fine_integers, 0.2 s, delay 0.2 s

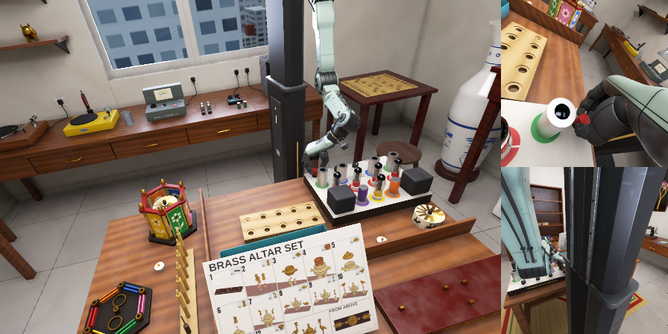R -175 -403 94, 0 -1 -100, -82 58 0, 14, tips 20 39 148, 31 72 150, 8 73 149, -13 49 76. Base. Camera -710 -1264 818, 22 80 -56, 94 -33 -10
-17489,-40298,9404,14392,-27838,111,1413,2016,3905,14751,3052,7156,14967,774,7301,14909,-1330,4852,7561,0,0,0

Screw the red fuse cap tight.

-17415,-40220,9477,9803,-29829,54,24,2156,5454,14274,2868,6176,14667,742,6454,14567,-1330,4958,7120,8,-10,2
